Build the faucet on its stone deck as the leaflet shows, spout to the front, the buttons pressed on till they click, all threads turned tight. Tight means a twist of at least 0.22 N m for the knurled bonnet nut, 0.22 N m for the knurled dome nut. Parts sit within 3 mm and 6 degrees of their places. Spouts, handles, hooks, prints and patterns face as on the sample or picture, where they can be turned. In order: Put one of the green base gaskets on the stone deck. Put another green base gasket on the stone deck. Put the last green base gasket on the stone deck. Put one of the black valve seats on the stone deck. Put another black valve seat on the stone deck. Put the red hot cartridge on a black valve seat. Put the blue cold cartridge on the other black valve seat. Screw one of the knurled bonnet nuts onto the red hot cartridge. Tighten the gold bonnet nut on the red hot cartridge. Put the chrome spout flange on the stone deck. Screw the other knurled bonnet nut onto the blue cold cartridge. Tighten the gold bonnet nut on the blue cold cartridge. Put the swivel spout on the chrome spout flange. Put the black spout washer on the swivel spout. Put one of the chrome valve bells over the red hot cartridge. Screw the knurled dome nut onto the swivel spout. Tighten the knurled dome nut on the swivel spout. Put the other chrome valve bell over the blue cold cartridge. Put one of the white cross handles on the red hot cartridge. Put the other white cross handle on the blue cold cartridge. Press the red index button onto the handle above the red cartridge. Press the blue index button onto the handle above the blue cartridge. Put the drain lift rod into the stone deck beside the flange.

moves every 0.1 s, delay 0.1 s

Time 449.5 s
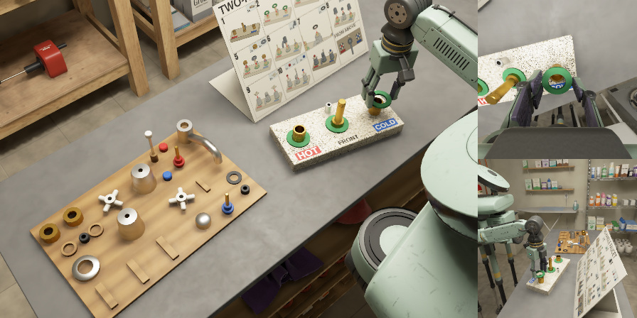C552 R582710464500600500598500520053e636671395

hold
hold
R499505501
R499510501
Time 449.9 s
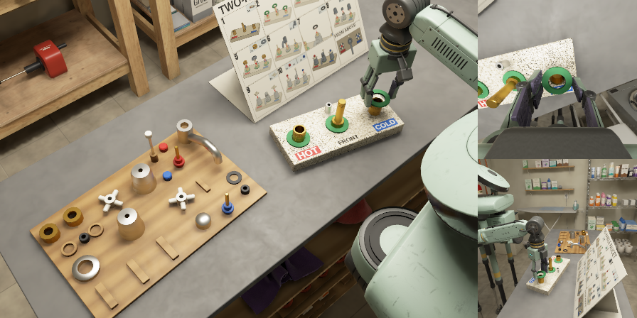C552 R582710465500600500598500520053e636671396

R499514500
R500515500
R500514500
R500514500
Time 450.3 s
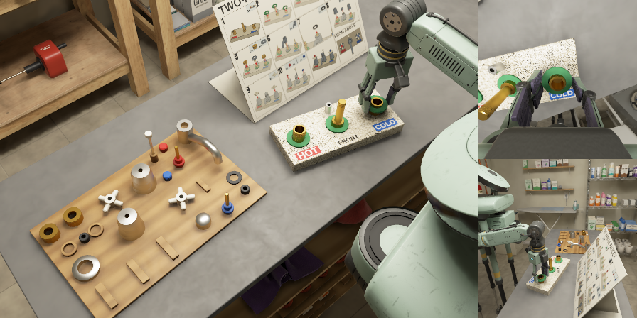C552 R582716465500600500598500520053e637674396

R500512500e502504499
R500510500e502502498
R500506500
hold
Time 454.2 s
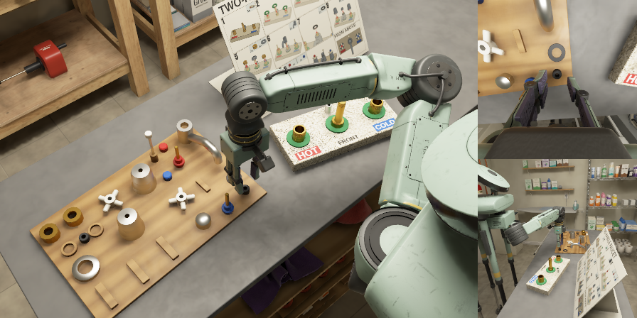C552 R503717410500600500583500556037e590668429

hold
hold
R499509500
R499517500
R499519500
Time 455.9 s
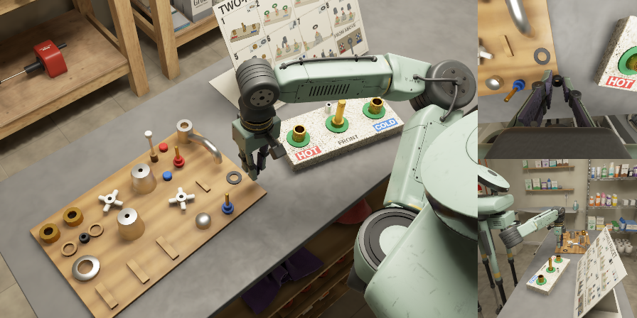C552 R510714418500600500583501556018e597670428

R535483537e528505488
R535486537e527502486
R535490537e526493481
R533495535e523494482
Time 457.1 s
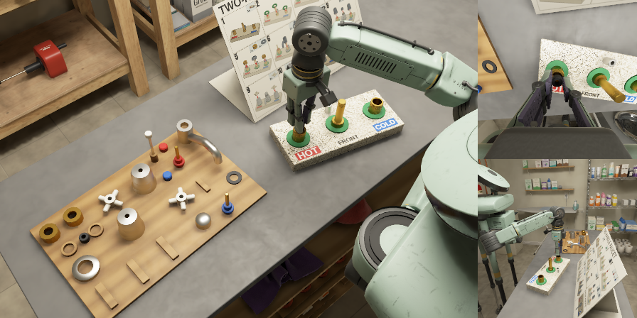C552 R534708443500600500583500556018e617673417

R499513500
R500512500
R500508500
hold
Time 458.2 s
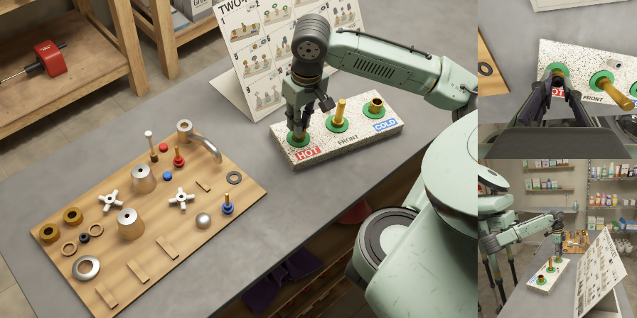C552 R534713443500600500583500556021e617675418

R500501500
hold
hold
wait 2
R499491499
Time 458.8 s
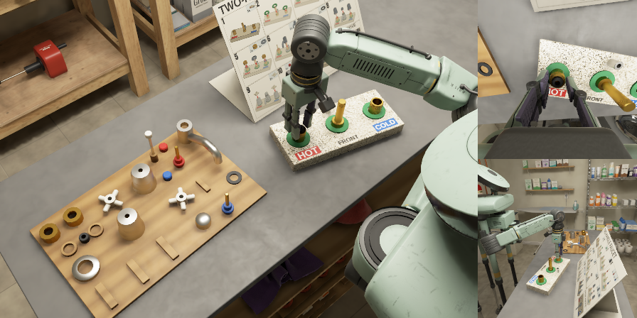C552 R534713443500600500583500556031e617675418

R496483498
R484481491e486484503
R470484484e477481507
R459487478e469481511
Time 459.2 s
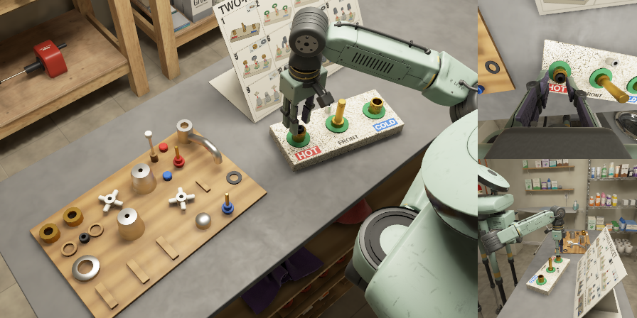C552 R529706441500600500583500555031e611669420

R455490476500500500505e465482512
R454492474e462483512
R454494474e460484510
R453495474e458487510
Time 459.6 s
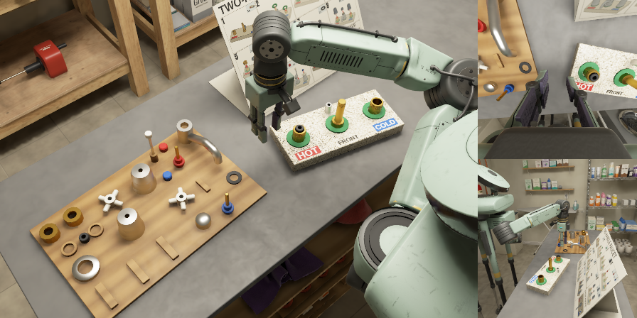C552 R513703432501600500583500556035e599663424

R452495474e453499515
R452496474e450501513
R452498474e450499508
R453498474e448504507
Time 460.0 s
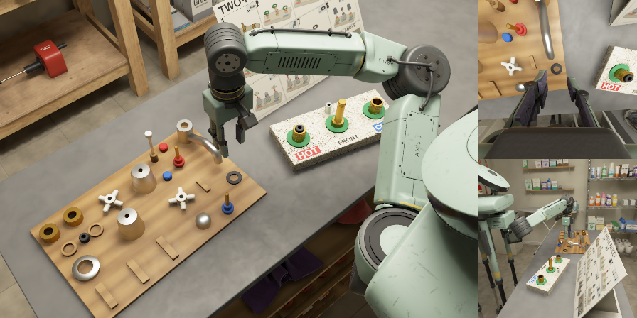C552 R492700421501600500583500556036e579661429

R453498474e448504504
R453500474
R452501474
R453502474
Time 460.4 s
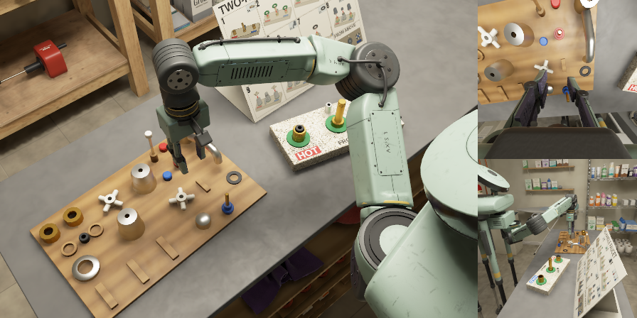C552 R470700408501600500583499556036e552661429

R452503474
R453504474e449509488
R453506475e450512486
R452510475e452509482
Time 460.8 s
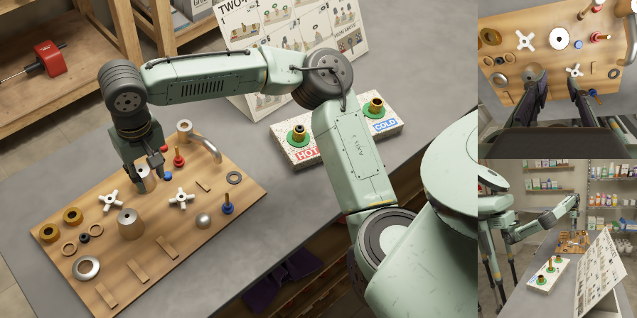C552 R449701397501600500583499555036e529663423

R454511475e457506478
R455515475e459508477
R457520477e461511476
R461527480
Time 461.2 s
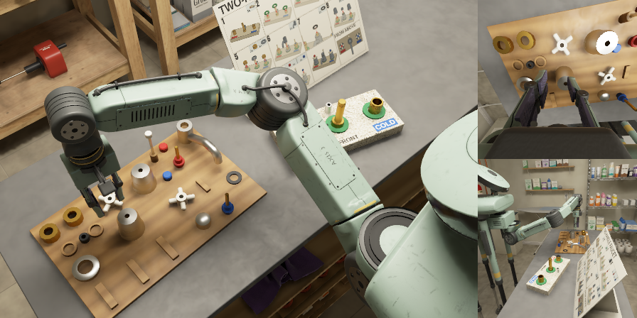C552 R432706387501600500583499556036e515665416

R468531484
R480529491
R491523497
R498513500
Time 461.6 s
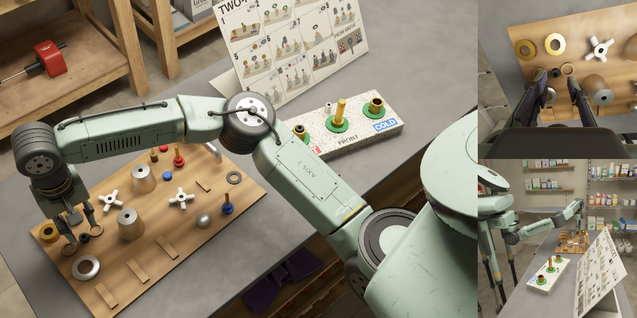C552 R419717380501600500583499556036e502672408

hold
R500500501
hold
R500501500
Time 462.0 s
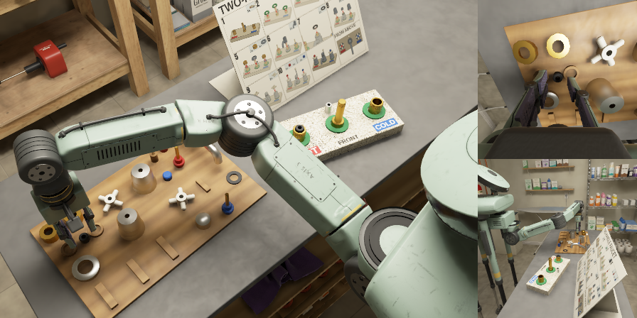C552 R418721380500600500583500556036e502674409

R501505500
R501508500
R500510501
R500509500500500500476e501502502
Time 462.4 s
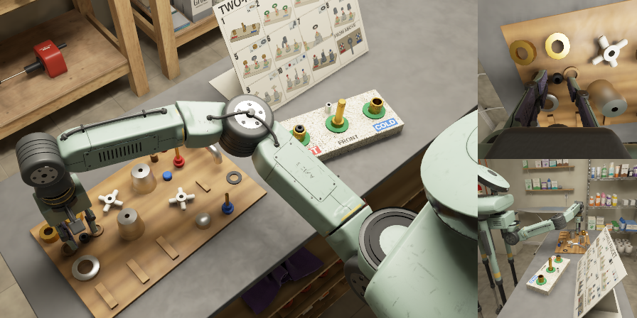C552 R418723380500600500583500556036e502675410

R501506500e501499501
R501503500
hold
hold
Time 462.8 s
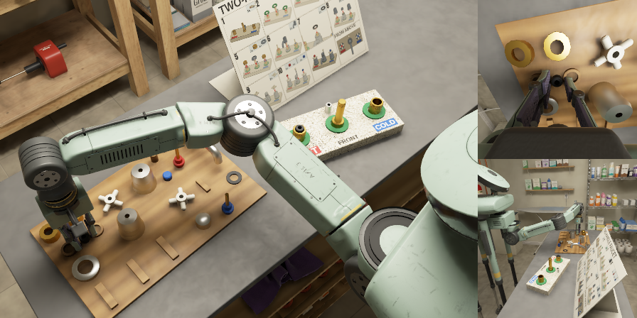C552 R418725380500600500583500555022e503675410

hold
R500489500
R502478501500499500492
R512467504
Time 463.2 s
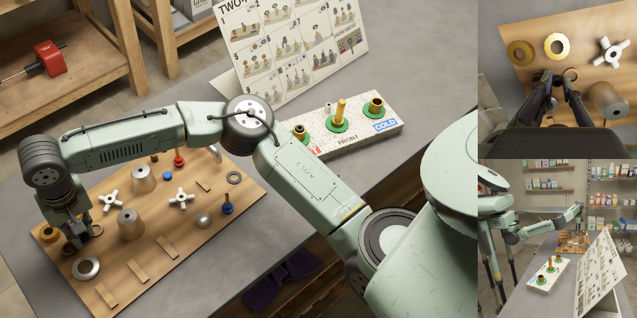C552 R418722380500600500583500556018e503675410

R524463509e520479509
R536466514e532479518
R545472517500499500500e539483523
R549481519e543489525
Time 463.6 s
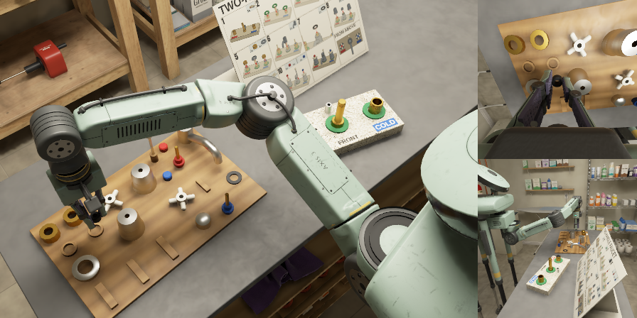C552 R430708384499600500583501556018e511667414

R551486519500499499500e545491523
R552489520e547495522
R553491520499499498500e548498520
R552493521499498498500e549500518
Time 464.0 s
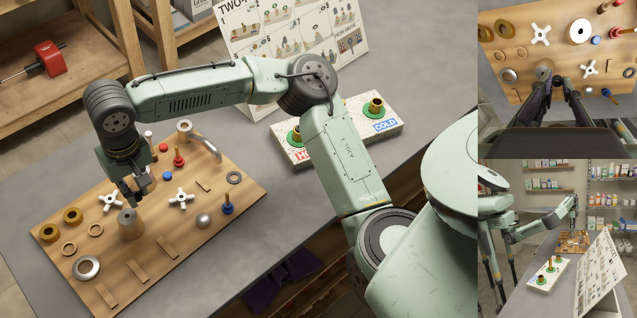C552 R452702392499600501582501558018e531663424

R552495521
R553496521500499499500
R552498521
R552499522500499499500e552508507
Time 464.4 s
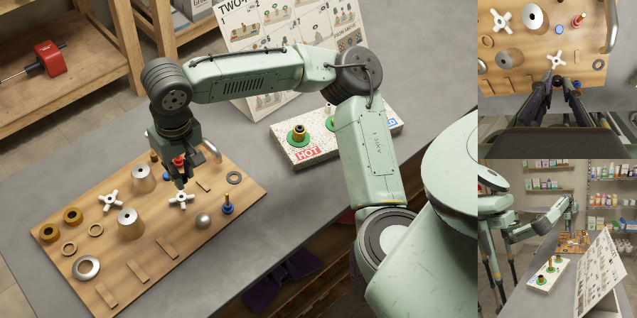C552 R474700401499600500581500559018e552664431

R552499522e553510504
R552499522499499499500e553511501
R552500522499498499500e558503493
R553501523e560500487
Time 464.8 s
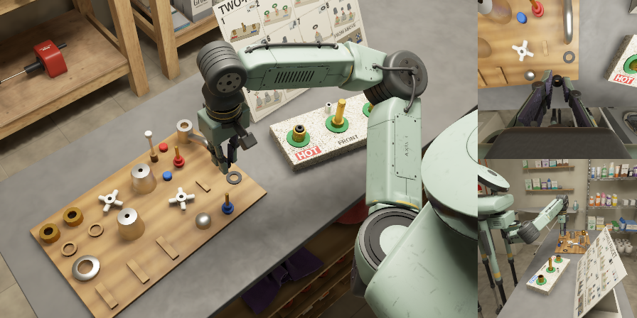C552 R496699410499600500580501561018e575669433

R552502523500499499500e559497480
R551502523500499499500e556500478
R551502523e554500474
R552503524500499499500e550504473
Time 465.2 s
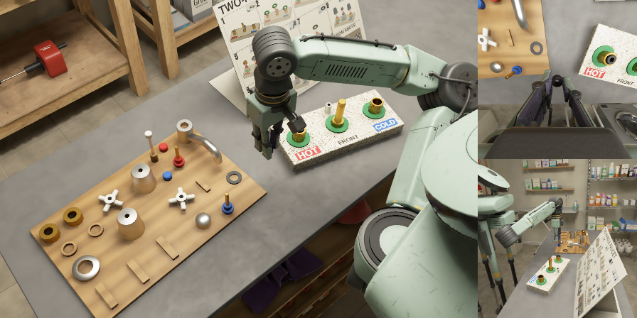C552 R518700420500600500578500562018e600668426

R551503525e547500468
R550504525500499500500e543497464
R550504525500499500500e538499465
R550504526500498499500e532500467
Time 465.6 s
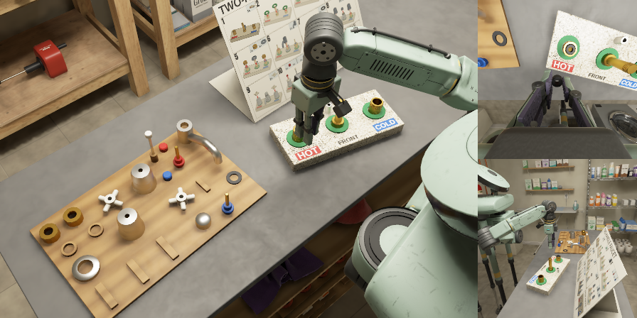C552 R539702430499600500578501563018e621669412

R550505527e527499468
R548505527e522504474
R548506529501499500500e519500473
R546507531e514501480
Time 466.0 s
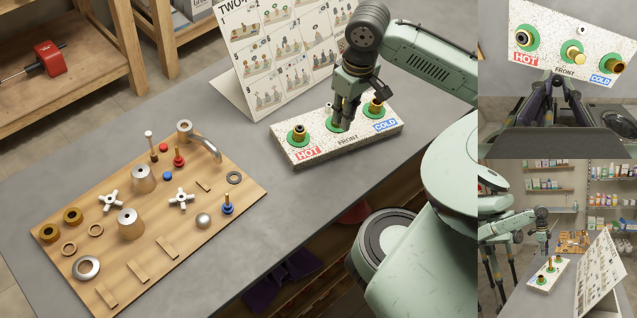C552 R561704442500600499576501564018e633670399

R544506533501499499500e510507489
R539508535e505509498
R532509536500499499500e499496499
R519506532e494491504
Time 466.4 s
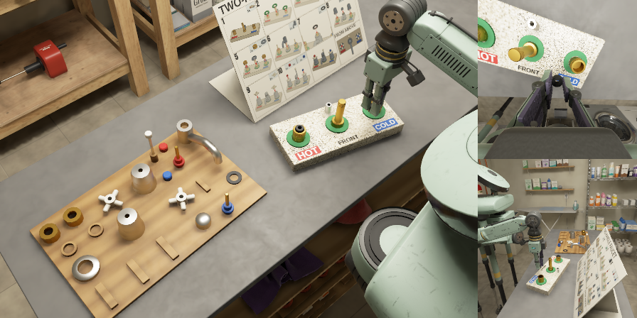C552 R579707456500600499576501565018e638672393

R506504525e492495509
R498503514
R498501506
hold
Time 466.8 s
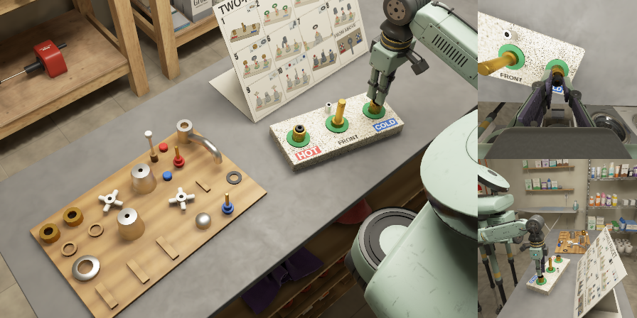C552 R582709465500600499575500566018e635670396

hold
R499505500
R499511500
R499513500
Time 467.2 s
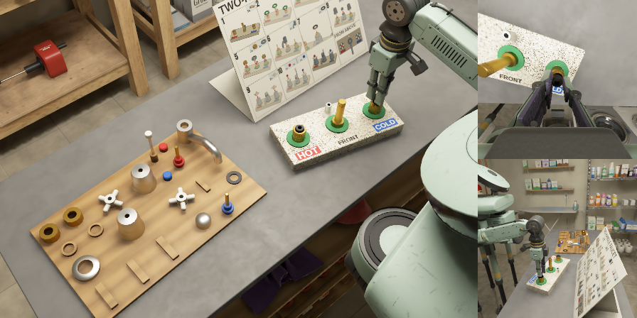C552 R582710465500600500575500566018e635671396

R499512500
R500507500
hold
R500504500500500500500
R500502500
R500501500
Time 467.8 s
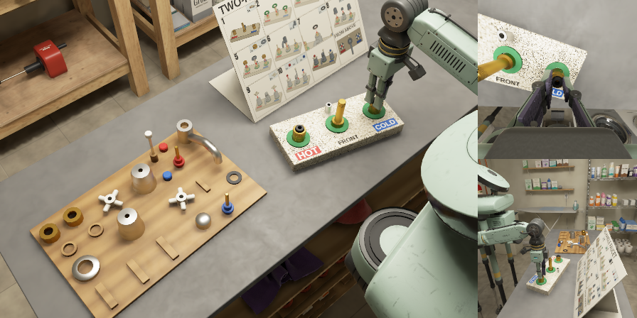C552 R582713465500600500575500566018e636673396

hold
hold
R500501500500500500513
hold
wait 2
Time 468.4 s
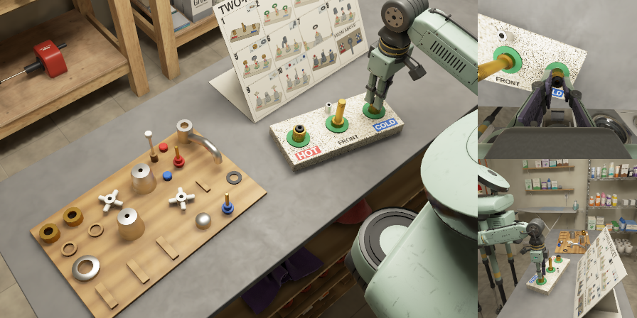C552 R582713465500600500575500566021e636673396

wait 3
R500500500
hold
hold
R499490500500499500500
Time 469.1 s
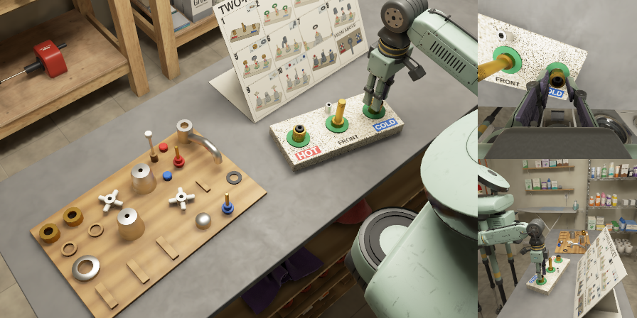C552 R582713465500600500575500566031e636673396

R496479499500497500500e495488500
R486469496500491500500e490483504
R475466492500486500500e486483509
R464470489500483500500e484492516
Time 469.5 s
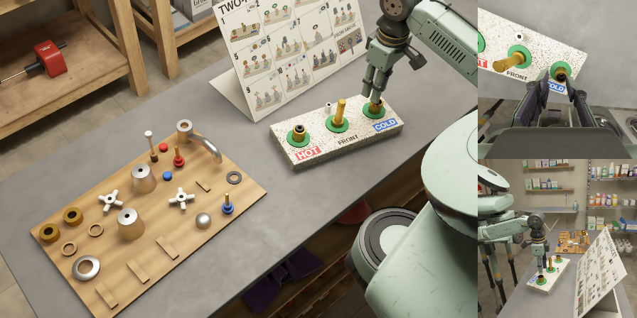C552 R576701463500600500567500574031e633667398

R456477486500481500505
R451485485499481500500
R450490485500481500500
R448495484500481500500
